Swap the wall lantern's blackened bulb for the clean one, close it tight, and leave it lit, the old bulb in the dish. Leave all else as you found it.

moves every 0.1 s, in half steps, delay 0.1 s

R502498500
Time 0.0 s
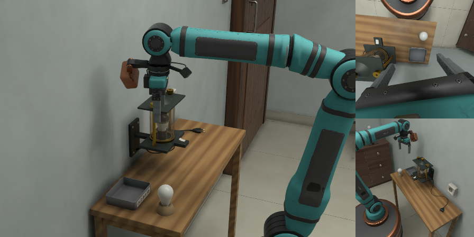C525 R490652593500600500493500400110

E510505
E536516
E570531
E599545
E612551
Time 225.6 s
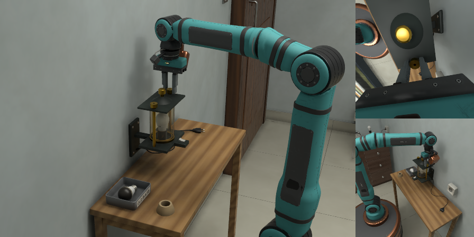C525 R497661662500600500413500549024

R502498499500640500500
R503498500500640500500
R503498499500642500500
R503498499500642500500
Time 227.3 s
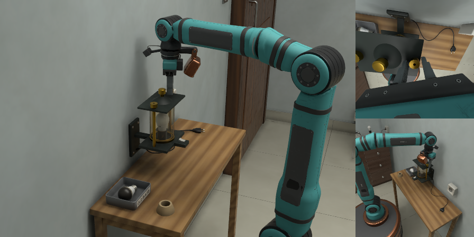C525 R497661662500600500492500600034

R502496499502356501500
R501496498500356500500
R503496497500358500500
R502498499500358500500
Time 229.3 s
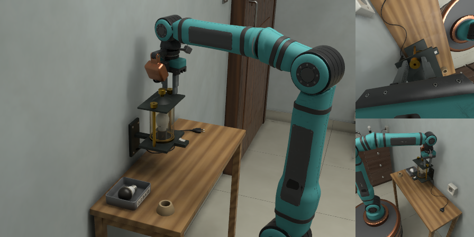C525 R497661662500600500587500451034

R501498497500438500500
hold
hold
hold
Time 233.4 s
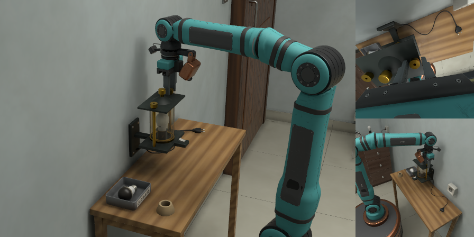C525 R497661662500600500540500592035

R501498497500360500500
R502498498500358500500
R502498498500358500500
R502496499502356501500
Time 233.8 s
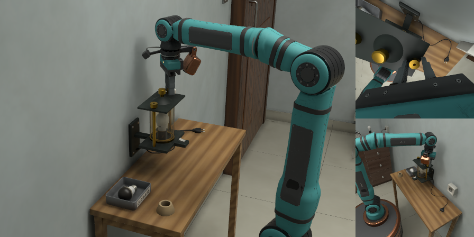C525 R497661662500600500462500593035

R504496497502356501500
R503496497502356501500
R503498498500358500500
R502498499500358500500
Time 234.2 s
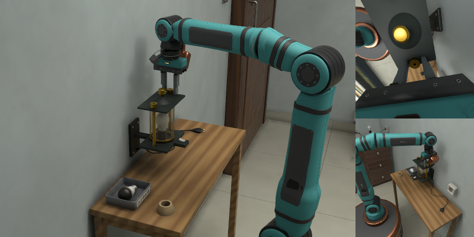C525 R497661662500600500406500535035

R501498498500358500500
R502496498500356500500
R502496498500356500500
R503498499500356500500
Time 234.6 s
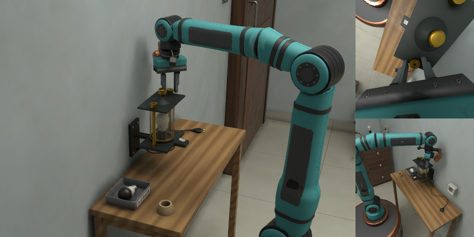C525 R497661662500600500411500455035

R501498498499358502500
R501498499499358501500
R502496499501356502500
R504498499501356502500
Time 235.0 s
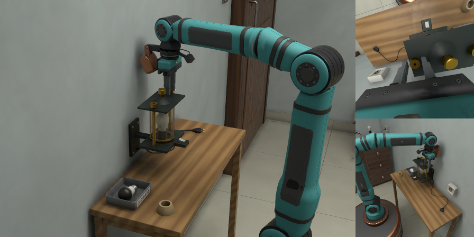C525 R497661662500600500472500404035

R504498497500356500500
R502498498500358500500
R500498498500358500500
R501496498500358500500
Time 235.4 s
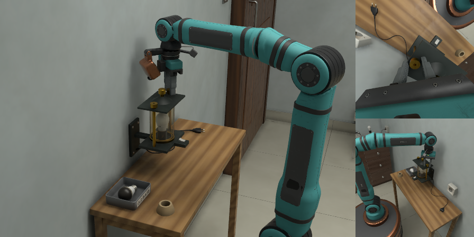C525 R497661662500600500552500415035

R501496498500356500500
R502496499500360500500
R502498499500394500500
R501498497500438500500
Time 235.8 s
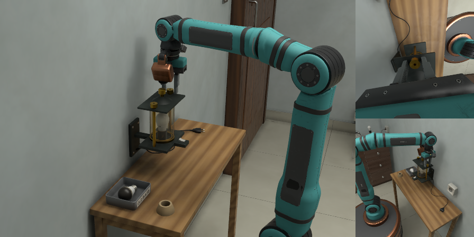C525 R497661662500600500598500479035

R502498498
hold
hold
hold
R502498498500510500465
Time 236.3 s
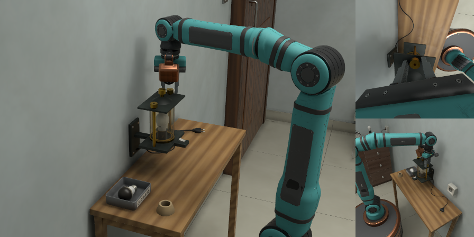C525 R497661662500600500600500497035

R502498498500526500500
R502498498500564500500
R502498498500600500500
R502498498500626500500
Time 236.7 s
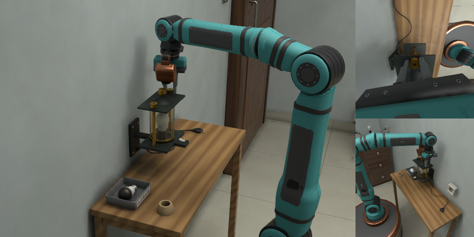C525 R497661662500600500597500476025

R502498499500636500500
R502498499500640500500
R502498499500642500500
R501498498500642500500
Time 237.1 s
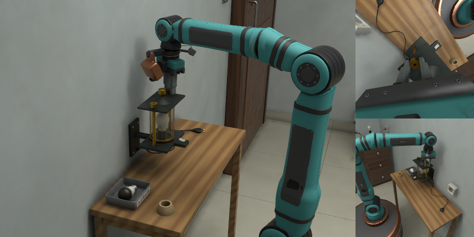C525 R497661662500600500553500415025

R501498498500640500500
R502498499500640500500
R502498500500640500500
R502498500500642500500
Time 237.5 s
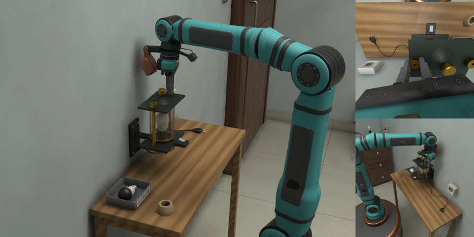C525 R497661662500600500475500403025

R502498499500642500500
R502498499500642500500
R501498499500640500500
R502498501500640500500
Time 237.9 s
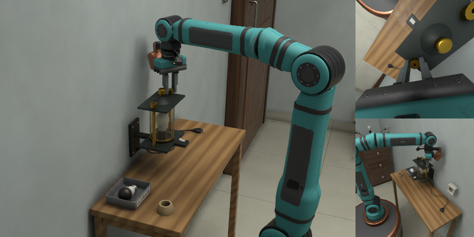C525 R497661662500600500412500452025

R502498501500640500500
R502498500500642500500
R502498500500642500500
R502498500500642500500
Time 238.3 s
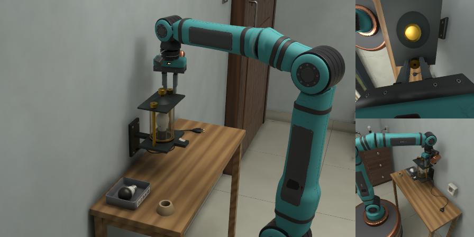C525 R497661662500600500405500530025

R503498501500640500500
R503498500500640500500
R503498500500640500500
R503498499500642500500
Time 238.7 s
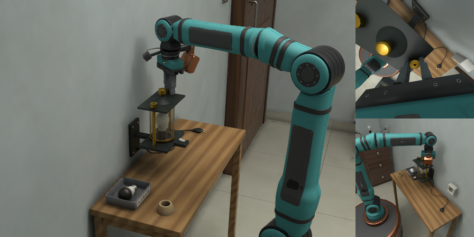C525 R497661662500600500456500590025

R503498499500642500500
R502498498500638500500
R504498500500604500500
R504498499500560500500
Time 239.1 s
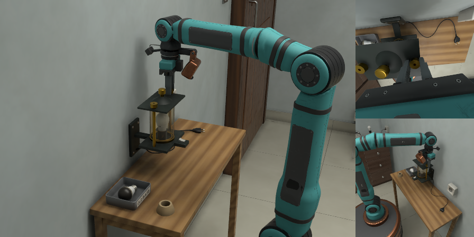C525 R497661662500600500535500594025

hold
hold
hold
hold
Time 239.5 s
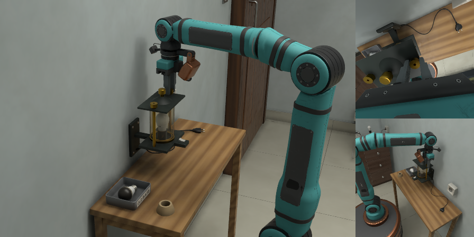C525 R497661662500600500550500586025

R503498498500454500510
R503498498500408500500
R502498499500370500500
R502498499500358500500
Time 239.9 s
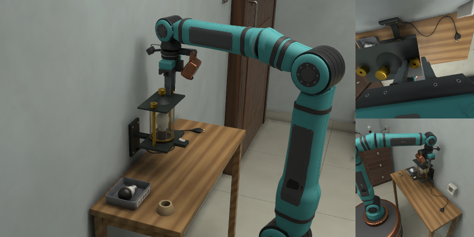C525 R497661662500600500523500597035

R502498498500356500500
R502498498500356500500
R501496498502358501500
R501496498502358501500
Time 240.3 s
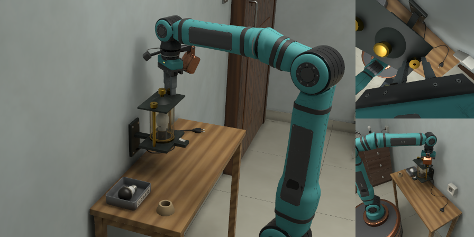C525 R497661662500600500444501583035

R503496497502358501500
R503498498500356500500
R502498499500356500500
R501498498500356500500
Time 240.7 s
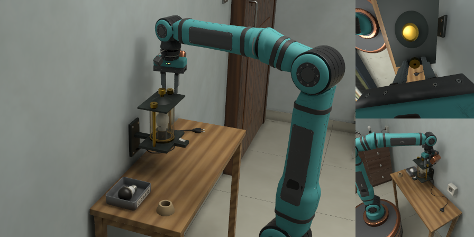C525 R497661662500600500401500515035

R502498498500358500500
R502498498500358502500
R503498499499358502500
R503498499500356500500
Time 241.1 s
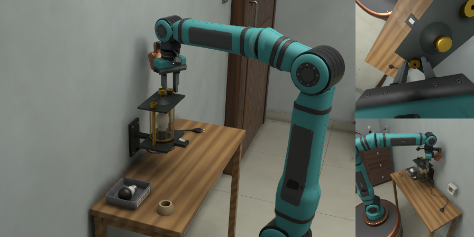C525 R497661662500600500422500438035

R503496497500356500500
R502496499500356500500
R501496497500356500500
R502498498500358500500
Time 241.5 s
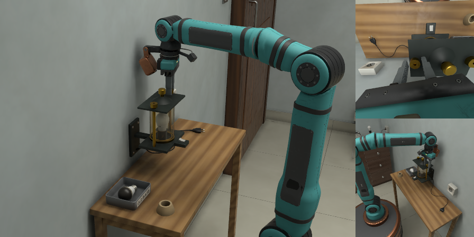C525 R497661662500600500493500400035

R502498498500358500500
R502498499500358500500
R503498499500356500500
R501498498500356500500
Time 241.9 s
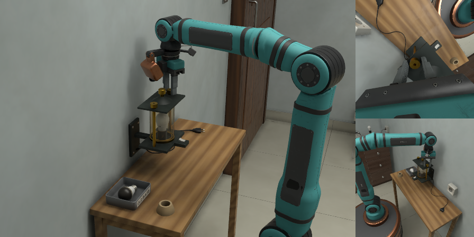C525 R497661662500600500568500427035

R502498499500360500500
R502496499500394500500
R501496497500438500500
R502496498
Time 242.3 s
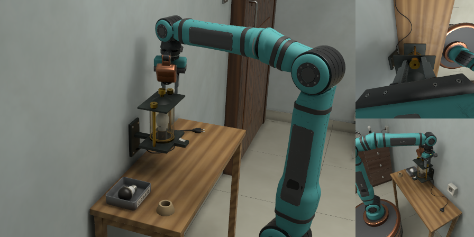C525 R497661662500600500600500491035

R502498498
hold
hold
R502498498500510500465
R502498498500526500500
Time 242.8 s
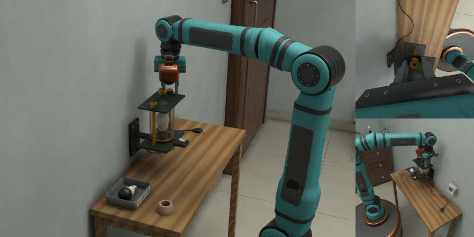C525 R497661662500600500600500497035

R502498498500564500500
R502498498500604500500
R502498498500632500500
R501498497500642500500
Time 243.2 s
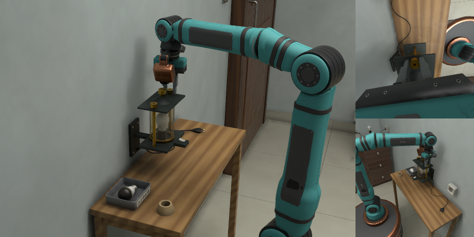C525 R497661662500600500595500468025

R502498499500644500500
R501498499500644500500
R501498498500646500500
R501498498500646500500
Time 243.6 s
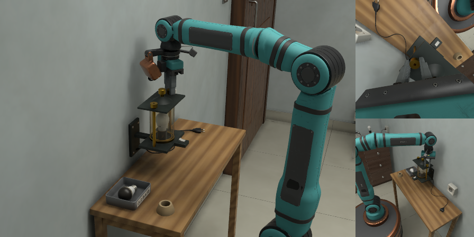C525 R497661662500600500541500409025

R500498498500646500500
R500498500500646502500
R502498500500646502500
R502498499501646502500
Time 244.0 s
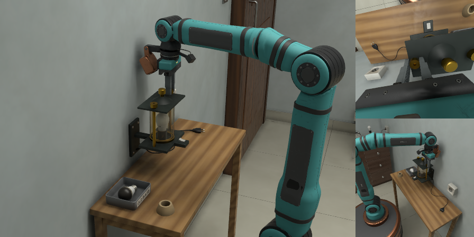C525 R497661662500600500459500409025

R502498499500646500500
R500498500500646500500
R502498501500644500500
R502498501500644500500
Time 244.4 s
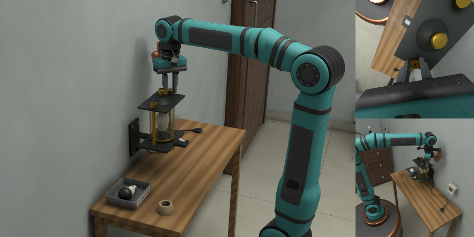C525 R497661662500600500405500469025

R502498500500646500500
R502498500500646500500
R502498499500642500500
R503498501500628500500
